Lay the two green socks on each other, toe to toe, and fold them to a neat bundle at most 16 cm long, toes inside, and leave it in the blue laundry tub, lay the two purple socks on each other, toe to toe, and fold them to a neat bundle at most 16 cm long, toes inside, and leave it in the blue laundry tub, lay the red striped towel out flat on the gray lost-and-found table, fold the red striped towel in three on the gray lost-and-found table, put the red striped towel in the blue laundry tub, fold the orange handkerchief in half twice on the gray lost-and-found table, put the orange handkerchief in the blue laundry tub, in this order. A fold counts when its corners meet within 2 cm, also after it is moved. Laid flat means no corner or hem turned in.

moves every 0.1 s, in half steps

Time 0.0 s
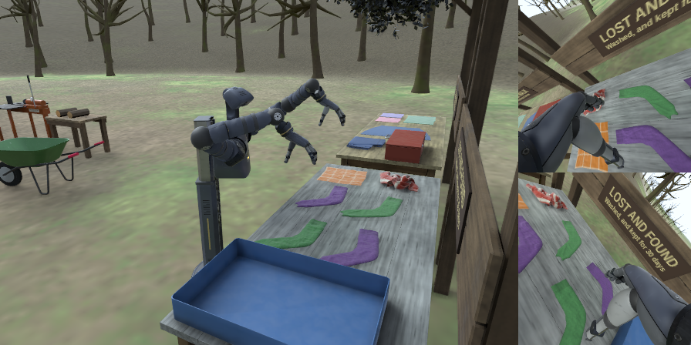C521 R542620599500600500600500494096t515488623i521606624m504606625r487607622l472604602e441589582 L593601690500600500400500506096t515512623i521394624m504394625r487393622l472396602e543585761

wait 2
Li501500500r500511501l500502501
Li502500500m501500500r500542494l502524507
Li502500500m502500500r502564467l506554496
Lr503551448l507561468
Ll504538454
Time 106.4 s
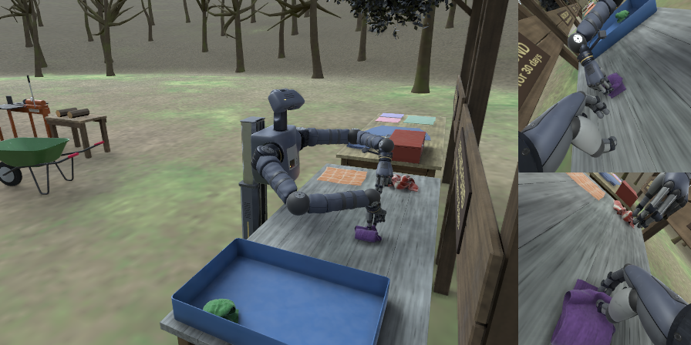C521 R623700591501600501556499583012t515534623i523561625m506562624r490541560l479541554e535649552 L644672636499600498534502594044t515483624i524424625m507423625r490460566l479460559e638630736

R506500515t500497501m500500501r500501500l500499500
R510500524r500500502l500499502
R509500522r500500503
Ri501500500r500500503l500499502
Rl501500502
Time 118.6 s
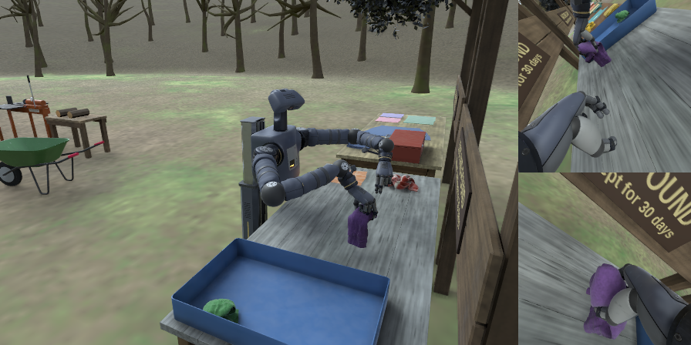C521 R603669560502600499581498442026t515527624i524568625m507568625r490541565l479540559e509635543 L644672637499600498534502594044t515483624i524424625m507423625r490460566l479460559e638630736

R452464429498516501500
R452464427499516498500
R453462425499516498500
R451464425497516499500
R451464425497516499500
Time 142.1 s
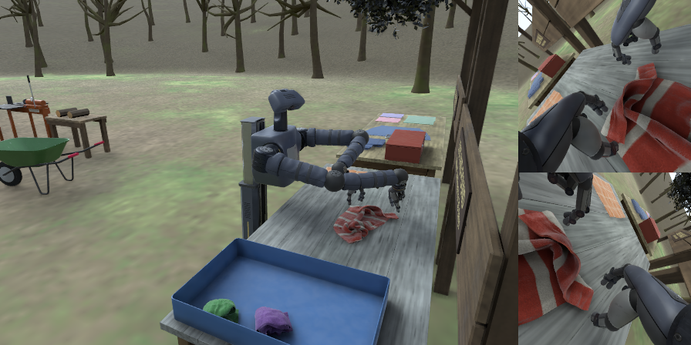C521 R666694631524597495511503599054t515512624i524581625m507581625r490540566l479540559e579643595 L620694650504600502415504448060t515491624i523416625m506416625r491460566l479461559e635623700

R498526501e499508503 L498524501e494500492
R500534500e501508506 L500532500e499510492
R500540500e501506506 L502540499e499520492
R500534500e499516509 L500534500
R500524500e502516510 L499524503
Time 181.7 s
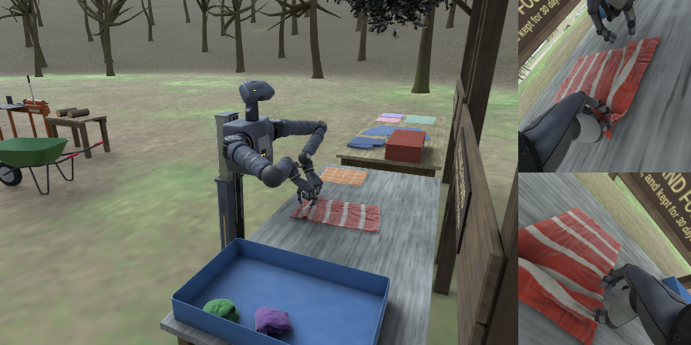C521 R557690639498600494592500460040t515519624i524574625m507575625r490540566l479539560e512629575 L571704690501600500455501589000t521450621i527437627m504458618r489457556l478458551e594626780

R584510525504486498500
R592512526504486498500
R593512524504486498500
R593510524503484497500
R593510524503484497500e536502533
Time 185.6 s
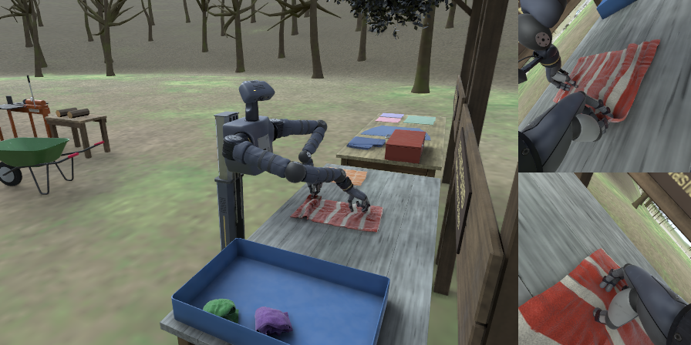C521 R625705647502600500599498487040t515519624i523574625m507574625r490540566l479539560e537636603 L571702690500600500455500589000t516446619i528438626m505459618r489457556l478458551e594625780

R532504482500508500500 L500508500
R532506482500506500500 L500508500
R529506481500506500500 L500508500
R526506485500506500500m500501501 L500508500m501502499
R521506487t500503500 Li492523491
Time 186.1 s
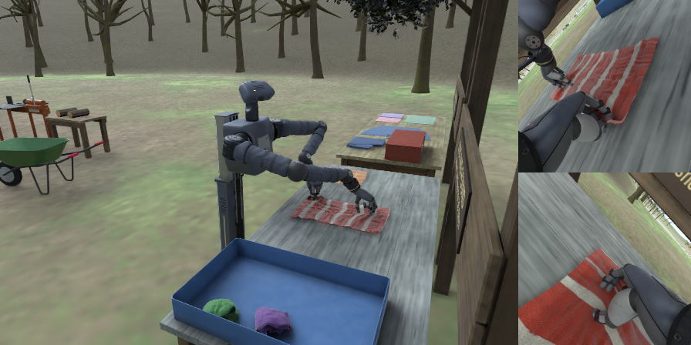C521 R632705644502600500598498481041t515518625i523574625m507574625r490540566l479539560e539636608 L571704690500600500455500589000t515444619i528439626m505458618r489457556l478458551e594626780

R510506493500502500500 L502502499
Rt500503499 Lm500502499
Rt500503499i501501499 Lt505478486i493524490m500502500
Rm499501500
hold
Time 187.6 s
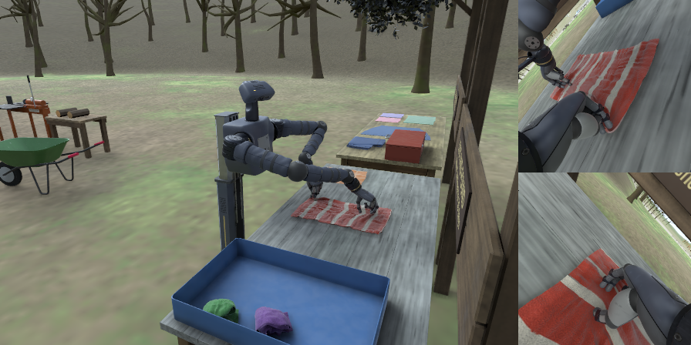C521 R633705643502600500598498481039t515520624i523575625m507575625r490540566l479539560e540637609 L571704690500600500455500589000t514429610i520455621m505459618r489457556l478458551e594626780

hold
Li500508496
hold
Rt500499499m500500501
Li497504498m500503498
Ri501499500 Lt501497498
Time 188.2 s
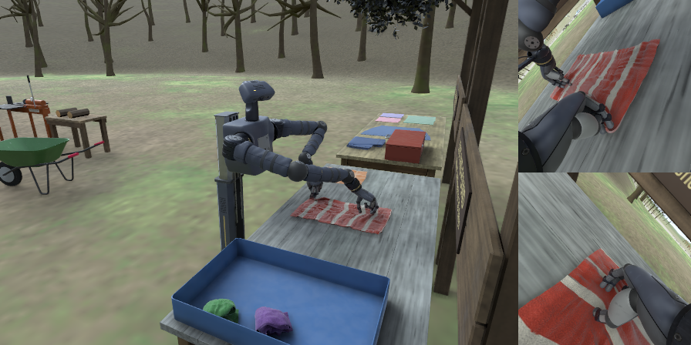C521 R633705643502600500598498481039t515520624i523574625m507574626r490540566l479539560e540637609 L571704690500600500455500589000t517429610i523456621m505460618r489457556l478458551e594626780

L500500500t501503502i498501499m500498500r500500501l500501501
L501500502499502503500t500524510i501491502m501486505r500501504l500500503
Rm499501499 L500500504500504504500t499539514i502480504m500476507r501502508l501502507e498488505
Re503494501 L500502504500504504500t498546514i502479504m501472508r500501505l501502504
L500502504500506504500i502475505m502467509l500501502
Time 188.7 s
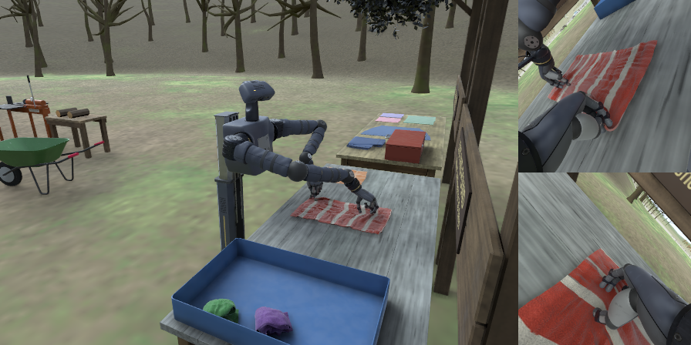C521 R633705643502600500598498481039t515519624i524574625m506574625r490540566l479539560e540636609 L571704691498600500457499590000t517431608i523452620m505458615r490459562l478460557e593625781

Rt500500501i500501501 L500502504t498544516i502478505m501471510r500500502l500500502
L500502504502504504500t498541516i502479505m501472511
Rm500500501 L500502504500506504500m501474511r500500502
Ri500501500m501500501 L502500504500506504500i502480506r500500502
Rt500499500 L500500504500504504500i503477506l501501501e493500509
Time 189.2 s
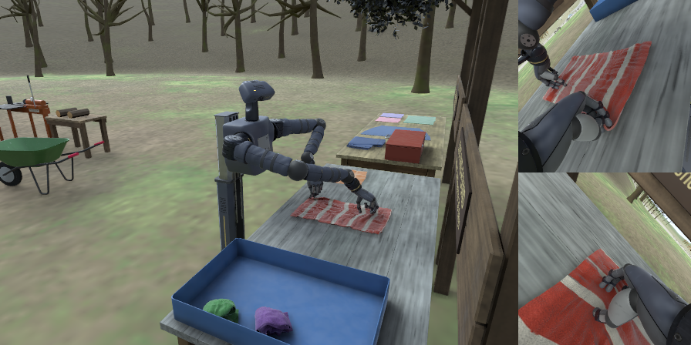C521 R633705643502600500598498481039t515520625i524574626m506574625r490540566l479539560e540636609 L570704692494600500462498592000t517432608i522452620m505458614r490459565l478460558e592623783

L500502504500504504500i503472507r500501501e491506515
Ri499501499 L501502506499504503500i502477506r500501501e490506517
L500502504501504502500i502480505e496500510
L500502504502504504500
L501500506500504504500i502481505
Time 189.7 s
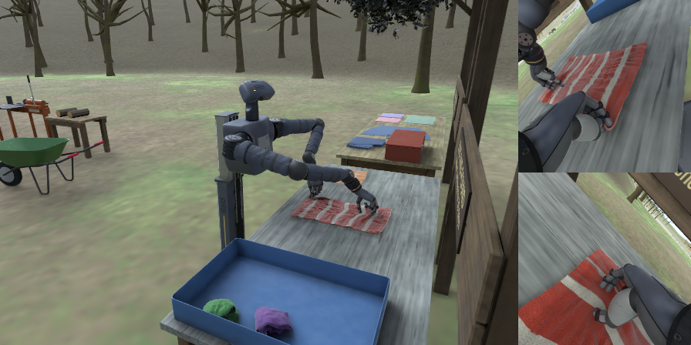C521 R633705643502600500598498481040t515520624i523575625m507574625r490540566l479539560e540635610 L570705693492600500465497594000t517432608i523451620m505458614r490460566l479461559e591623786

L498500512500504504500i502477506
Rt499499500i501500500 L495500519500506504500i502472506
L494500527501508506500i502469506e476500536
L494502531501508508500i502467506e472504536
L494502531501508508500i502477505e473500538
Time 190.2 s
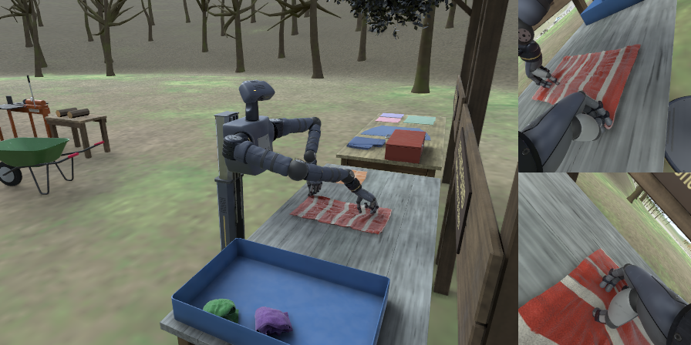C521 R633705643502600500598498481040t515519624i524574625m507574625r490540566l479539560e540636610 L569705699486599501471495596000t517432608i523450621m505458614r490460566l479461559e586622793

Ri500500501 L497496528501508506500i502478505e475494533
L497488523501506506500t498537517i502482506m501477512e475494528
Rm499501500 L497478514502502504500t499538516i502474506m501468512
L500468504501496502500t497545516i502472505m501466512
L508470492501488497500t498543516i502478504m501472511
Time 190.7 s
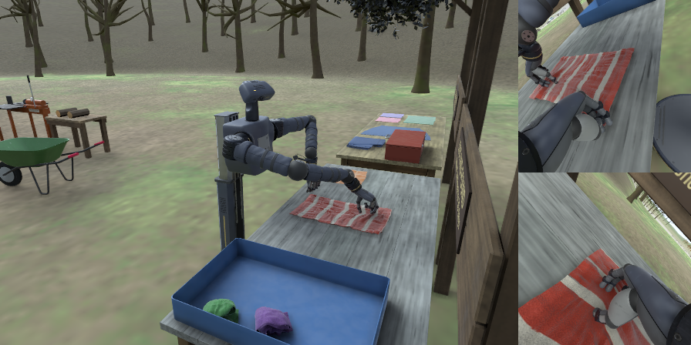C521 R633705643502600500598498481040t515519624i524574626m506574625r490540566l479539560e540636609 L568700704482598502474493596000t517432608i523450621m505457614r490460566l479461559e580621801

L516480480502478495500t497545516i502481504m501474510
L519486472502470495500t498543516i502480505m501475510
Rm501501500 L522488469499468494500t496546517i503478505m500475510
L523488468499468492500i504478505
Ri500500499 L522488469501468493500t495547518i504477505
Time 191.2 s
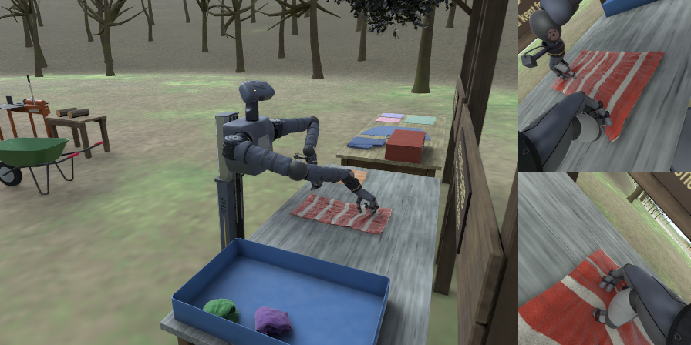C521 R633705643502600500598498481040t515519624i524574626m506575625r490540566l479539560e540636609 L573696697487599499449495586000t516436610i523449620m505450618r490460566l479461559e585623795

L517490473501472493500i504478504m501479507
L513492479500480496500t499516503i499493501m501491502
Rt500499500 L509496490499488498500t501505500
Lm501498501
Lt501500499
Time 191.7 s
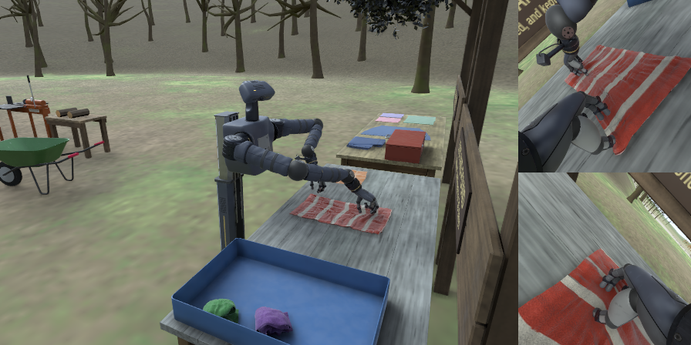C521 R633705643502600500598498481040t515519624i524574625m507575625r490540566l479539560e540636610 L576694693491600497436496577037t513479625i525427625m506427625r490460566l479461559e589624788

Li499501500
Rm499500500 Lt501499500
R497500499i500500501 L507508495501496497500i499501500
R497492499 L516518491502492495500t501499500i499501500
R497478497 L523526488503490492500e515514470
R491464495499502498500t500501500i500497500m501499500 L529532486504486490500e520516459
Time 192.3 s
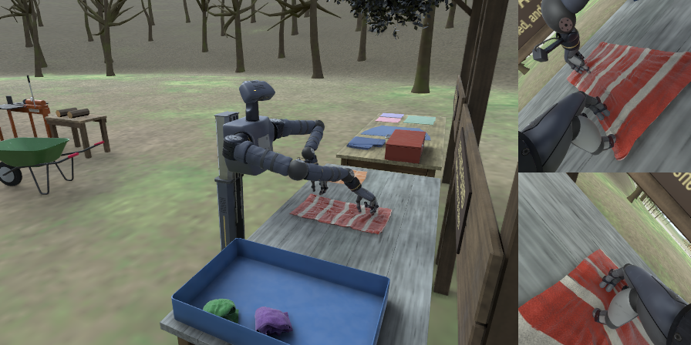C521 R633704643502600500598498481041t515519624i524575626m506575625r490540566l479539560e540634608 L579697692494600498433497574035t514478624i524428625m506428626r490460566l479461559e591627785

R475462491499504498500t500507499i500495499m501497499l500500499 L525534487504488490500
R456470484500506500500t500501500i500498499m501500500l500499500 L517532493503492492500
R440478476500508500500t500505499i500496499m500498499 L507526497
R427484472500510500500t500499501i500501501m500500501 L502520499
R421486468500512500500t500504500i500499500m500498500l501500500 L505510496
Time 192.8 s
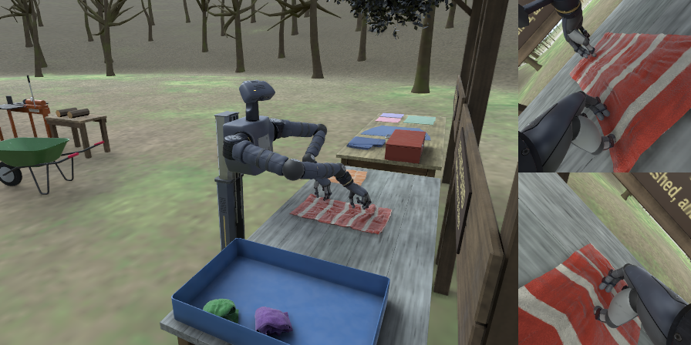C521 R622696639503600499597497475033t515523624i524570625m507573624r490540566l478539560e533630595 L584705690500600500427500569035t515478624i524428625m506428625r490460566l479461559e593631779

R421486468500512500500t500499501i500502501m500499501e453482442 L509504492
R421490473500512500500t500499500i500501500 L514504487
R420496480501510502500 L516504487
R419500489501510502500 L514496492t501499500
R417502498499510503500 L506486498i501498501
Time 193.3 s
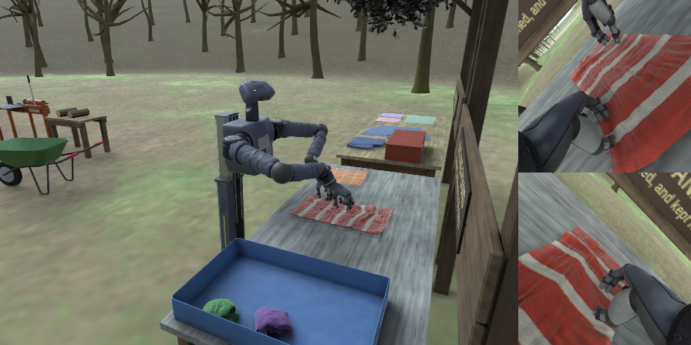C521 R597693632504600499593496464034t515522624i524572626m507572626r490540566l479539560e520628581 L587705687500600500427500569034t515479624i523429625m506429625r490460566l479461559e594631777

R415506506499508503500e467504475 L501476502500494500500
R414506508500508500500e468502477 L499466503499486498500i500500501
R414506506500508500500e470506480 L497466503497478497500i500501500
R414506506501508502500e471508482 L495472504497472497500e508498483
R418506507501506502500e472512486 L495480504498472496500
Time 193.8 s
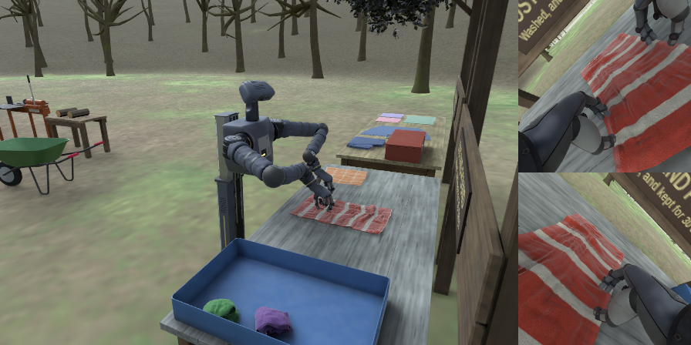C521 R574694633504600499590496457035t515522624i524572626m507572626r490540566l479539560e511630575 L587697688502600499417502556035t515478624i524428626m506428626r490460566l479461559e595629776

R423506507499506503500e477510488 L497486503498478496500
R437506505499506503500 L499492503499488498500
R458502505500504500500 L500496500500496500500
R479502502500502500500 L500500500
R492502501
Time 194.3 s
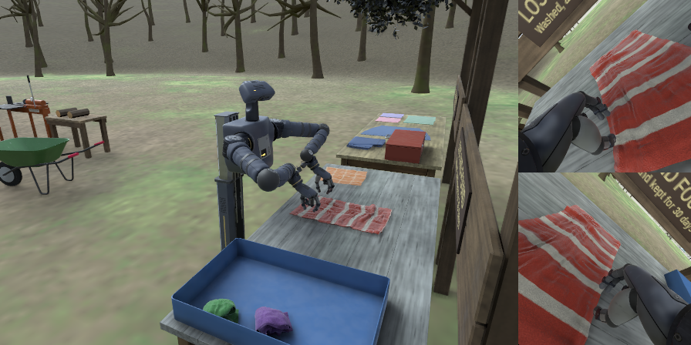C521 R559695634504600498588496453035t515522624i524572626m507572626r490540566l479539560e506632573 L586695688503600498412504547035t515478624i524428626m506428626r490460566l479461559e596630773

hold
hold
hold
hold
R519500490t500505500i500494500m500494500 L519500488t500495500i500507500m500506500
R541502478 L540500472
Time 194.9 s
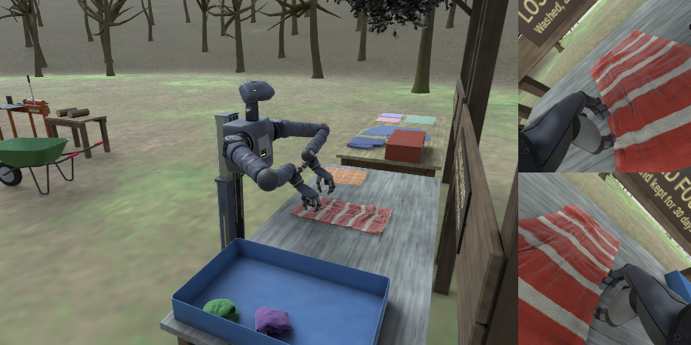C521 R562695633503600498588496453029t515524624i524569626m507569626r490540566l479539560e507632573 L589695687503600498412504547029t515476624i524432626m506431626r490460566l479461559e597629773

R564502466500498500500t500505500i500494500m500494500e501484497 L564502456500502500500i500507500m500506500
R582502457500496500500t500504500i500494500m500494500e507480501 L580502444500504500500t500496500i499505500m500506500
R589502453t500504500i500496500m500496500e510484502 L585502440t500496500
R587502454500498500500t500504500e513490505 L587502439499502498500t500496500
R587500454500498500500t500506499i499496499m500496499l500500499e517494508 L588502441499502498500t500498499i500502499m500502499
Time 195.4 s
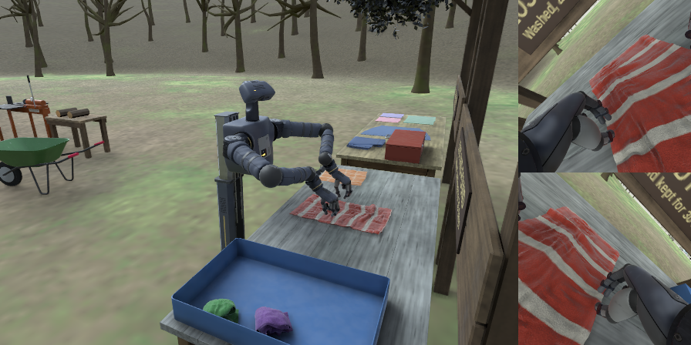C521 R582696622503600498589497455017t515530624i524562626m507562626r490540566l479539560e509628573 L609696673503600499413504549017t516470624i523438626m506438626r490460566l479461559e600627763

R587500454500498500500t500502500i500499500m500500499l500501500e523492512 L586502442499502498500t499498500i500500499m500500499
R587502454499496498500i500501500e529494518 L585500440497504499500
R587502454i500502500m500502500e530496520 L587502439m500499500
R587502454501498497500 L588502441499502498500
R587502454l500499500 L586502442499502498500e503498431
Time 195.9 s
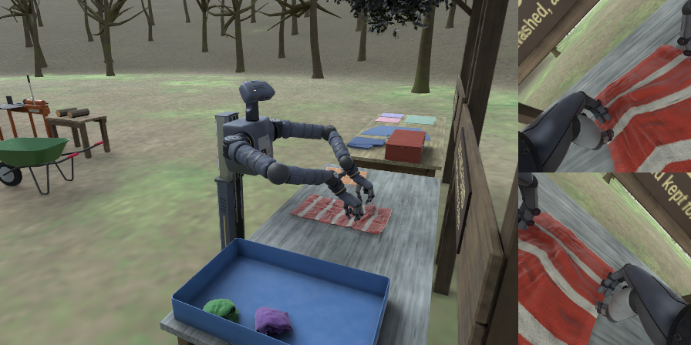C521 R606696610503600499590497457015t515532624i523562625m507562625r490540566l479540560e517627578 L633696656503600498414504551015t515468624i523438625m506438625r490460566l479461559e602627748

R587504454500498500500 L584504442499502498500
R584504458500496500500 L582506443499504498500
R571516463 L571516452
R555526470 L555526466
R535532481e527518534 L536532478
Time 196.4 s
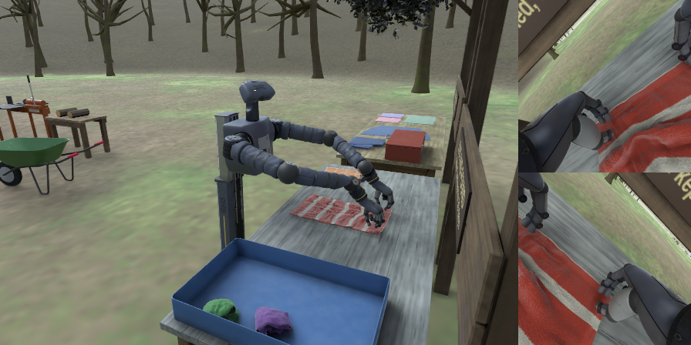C521 R628701598503600499591497459015t515532624i523562625m507562625r490540566l479539560e528631589 L655701642504600497415504553015t515468624i523438625m506438625r490460566l479461559e600630728

R518534492 L519536490
R507528497 L507528497
R502520499 L502520499
R504508498 L506508498
R509506496 L510506493
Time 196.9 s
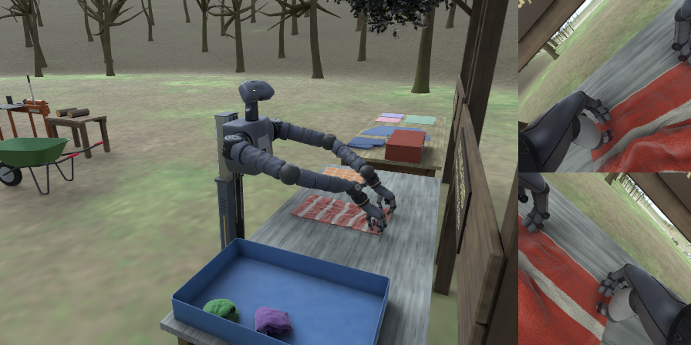C521 R630705597503600499591497459015t515532624i523562625m507562625r490540566l479539560e531634594 L657705641504600497415505553015t515468624i523438625m506438625r490460566l479461559e598634723

R514506492 L518508490t501500500
R514506492 L519508490
R508506494m500500501 L513506495
Ri501500501
Lt501499500
hold
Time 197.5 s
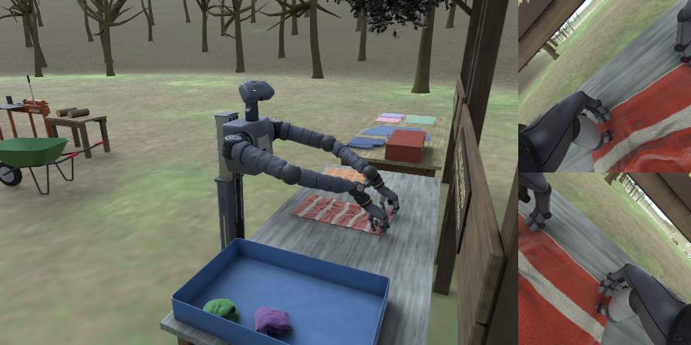C521 R633705596503600499591496459015t515531624i524561626m507562626r490540566l479539560e532635596 L660705639504600497415505553016t515469625i523438625m506438625r490460566l479461559e597636719

R502506499 L502508499t501498500
R507506497i500501500m499500500 L509508496
R512506493t500501500 L516506491
R514506492 L519508490
R513504495i500502500 L518506490t500499499
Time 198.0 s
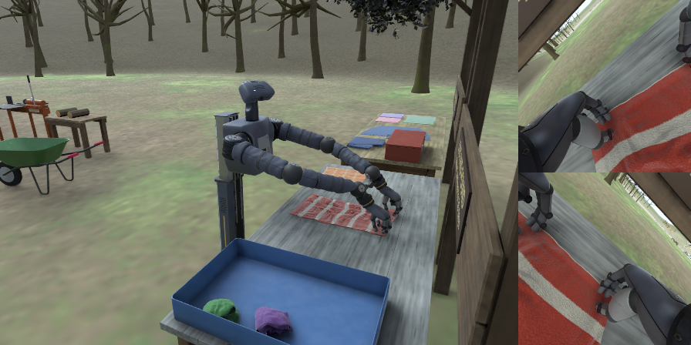C521 R635705595503600499591496459014t515532625i524561626m506561625r490540566l479539560e534636598 L663705637504600497415505553015t516468625i523438625m506438625r490460566l479461559e595637714

R507494495 L509496496
R502484499t500497500i500505500m501504500 L500484500t499504500i500495501m500496501
R488470507t500489500i500511500m501511500 L489470509t499512500i500490501m500490501e519472535
R470464517t500490500i500509500 L473464518t500510500m500491500e527462554
R443474529m500506500e460470443 L448474537500498500500
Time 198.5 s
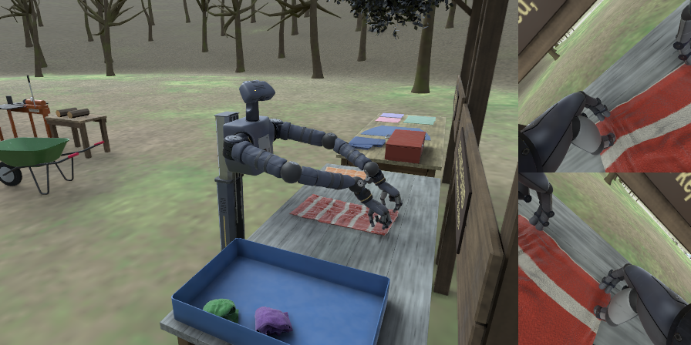C521 R633700596503600499591496459031t515524625i524571626m507570625r490540566l479539560e531632594 L662700639505600497415505553031t515476624i523430626m506430626r490460566l479461559e598632720

R421490540500502500500i500501500e453474440 L428488550t500502500
R412496544e451482445 L420496556501498502500
R411498547500502500500e452490453 L416498558501498502500
R411498547e458496463 L415498556
R409498547501502502500e461498469 L417498555501498502500
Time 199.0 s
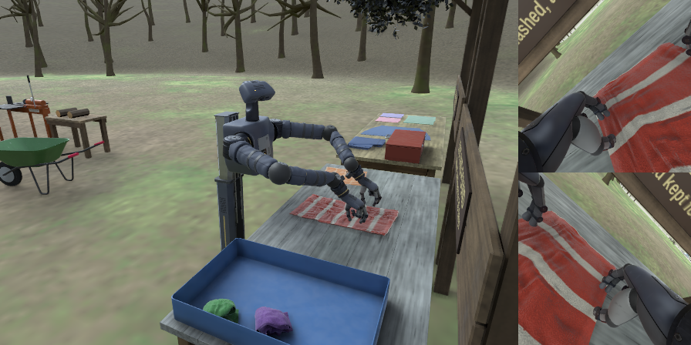C521 R607698609504600498590495457035t515522624i524572626m506572625r490540566l479539560e518628580 L638698655505600497414505551035t515478624i523428626m506428625r490460566l479461559e602626743

R409496547e465496474 L420496556
R412498548501502502500e469500478 L418496557501498502500
R412498548e473502483 L418496557
R411498547501502502500 L417498555503498501500
R411498547 L417500555
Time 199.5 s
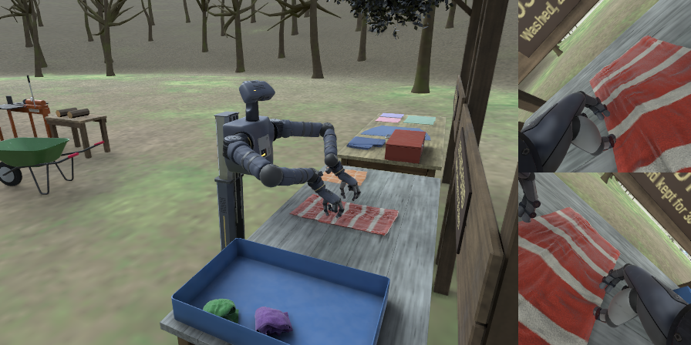C521 R583697622504600499589496455035t515522624i524572626m506572625r490540566l479539560e509628573 L615697670504600498413505549035t515478624i523428626m506428625r490460566l479461559e601626760

R411498547501502502500e484510494 L419498554501498502500
R411498547e490508496 L420498556501498502500
R412498548499502503500e499514503 L418498557503498501500
R412500548e505518507 L418498557503498501500
R415498545500502500500e506522508 L421498553501498502500
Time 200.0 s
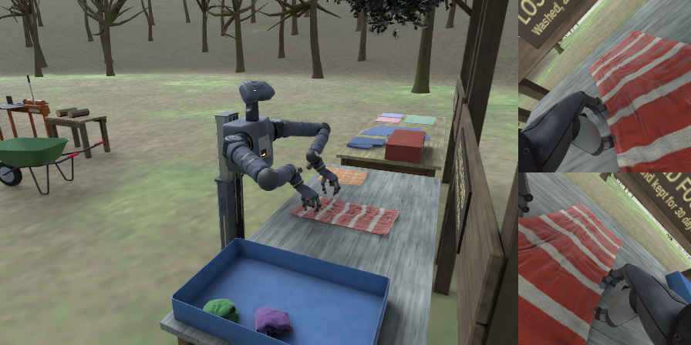C521 R558696635504600498589496454035t515522624i524572626m506572625r490540566l479539560e507631573 L592696686504600498412504548035t515478624i523428626m506428625r490460566l479461559e597628771

R431498536e508520509 L436498543501498502500
R452500525 L456498530
R477500512 L478500516
R493500505 L493502505
hold
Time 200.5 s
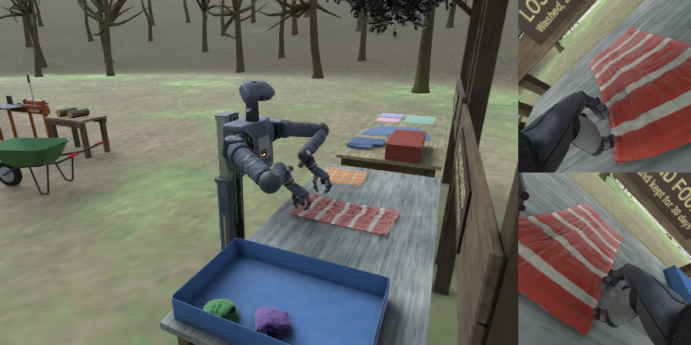C521 R549696640504600498588496453035t515522624i524572626m506572625r490540566l479539560e508635574 L584696691503600498412504547035t515478624i523428626m506428625r490460566l479461559e596630775

hold
B499500500
B492500500
B481500500
B476500500
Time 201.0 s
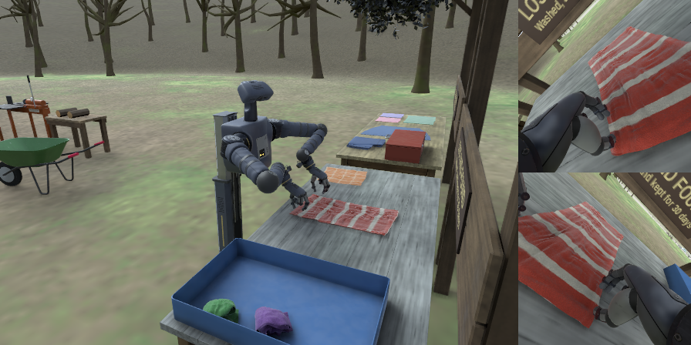C521 R545696642503600499588497453035t515522624i524572626m506572625r490540566l479539560e505635576 L580696693503600499412503547035t515478624i523428626m506428625r490460566l479461559e592630776

R493496503 B483500500
R498500501500502500500
hold
hold
hold
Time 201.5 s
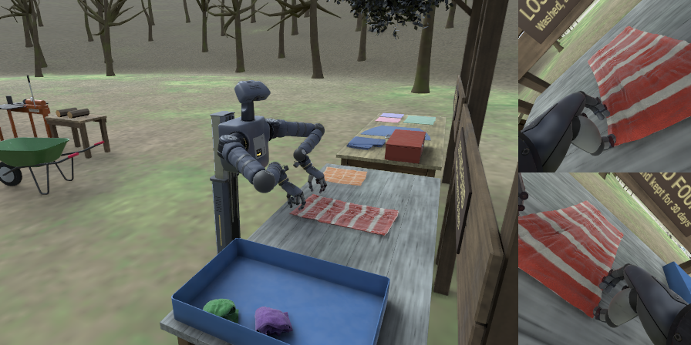C521 R543696643503600499588497453035t515522624i524572626m506572625r490540566l479539560e501635578 L577696695503600499412503547035t515478624i523428626m506428625r490460566l479461559e589630778

hold
hold
hold
hold
hold
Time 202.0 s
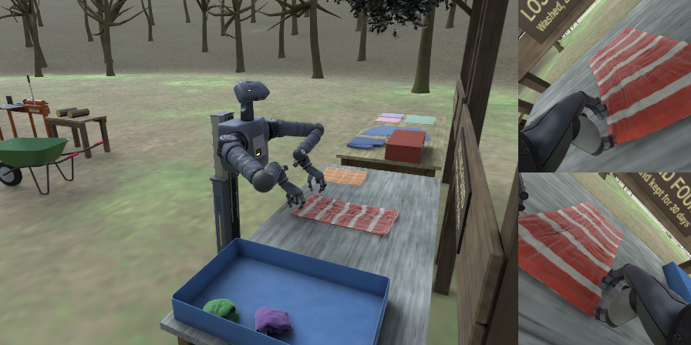C521 R542696643503600498588497453035t515522624i524572626m506572625r490540566l479539560e501635578 L577696695503600499412503547035t515478624i523428626m506428625r490460566l479461559e589630778

hold
Lt500501501i500498500m500501500
Lt500508502i499490502m499508496
Lt500520502i496478501m498522479
Lt500528499i494474499m499527459
